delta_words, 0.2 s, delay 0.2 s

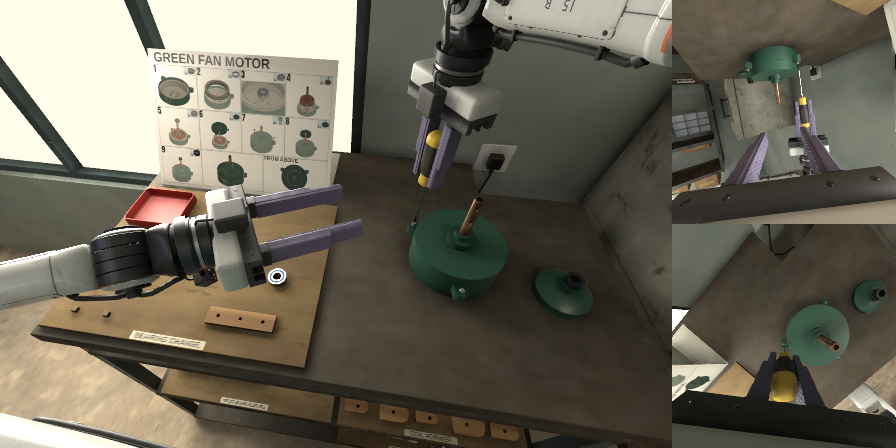R 158 352 423, 0 100 1, 45 1 -89, 29. L 9 310 295, 93 6 35, -35 0 94, 60. Base. Head 12 49. Camera 534, 0 75 66, 100 0 0

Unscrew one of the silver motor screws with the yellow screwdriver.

R down 4 near 1 cw 42 close 29 L right 0 B500500500
